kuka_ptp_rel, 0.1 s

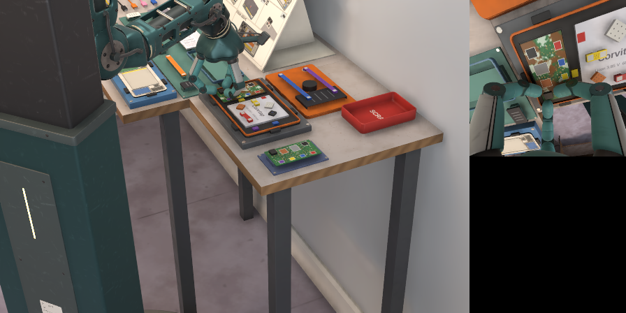R joints 14 -9 104 13 -57 159, 386 -57 19, 0 0 -100, -100 -5 0, 22, tips 0 -19 136, 17 10 136, -17 10 136. Torso joints 770. Base. Camera -898 -745 836, 74 38 -56, 44 -90 -4

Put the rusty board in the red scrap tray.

PTP_REL {A1 0.00, A2 -0.05, A3 0.07, A4 0.00, A5 -0.01, A6 0.00}
GRIP(13.9)
SET_thumb({thumb_x 0.0, thumb_y 2.5, thumb_z -0.1})
SET_index({index_x -2.1, index_y -1.0, index_z -0.1})
SET_middle({middle_x 1.9, middle_y -1.2, middle_z -0.1})
